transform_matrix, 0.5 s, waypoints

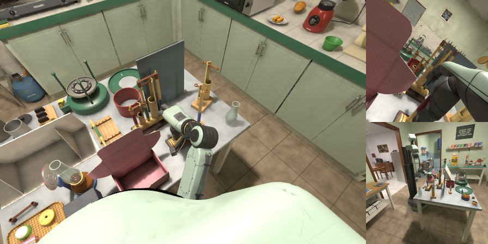R 464 -271 144, 37 -4 -93, 92 -8 38, 108, tips 19 -7 148, 31 120 150, 8 119 150, -13 48 79. Base. Head -39 55. Camera 86 -45 793, 45 -36 -82, -63 -78 0
matrix: 0.088 0.923 0.375 0.464 0.996 -0.081 -0.036 -0.271 -0.003 0.376 -0.927 0.144; gripper: 0.108; thumb: 0.019 -0.007 0.148; index: 0.031 0.120 0.150; middle: 0.008 0.119 0.150; ring: -0.013 0.048 0.079
base: 0.000 0.000 0.000
head: -0.680 0.961

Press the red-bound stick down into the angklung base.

matrix: 0.087 0.923 0.374 0.464 0.996 -0.080 -0.033 -0.272 -0.001 0.376 -0.927 0.099; index: 0.030 0.120 0.150; middle: 0.008 0.120 0.150
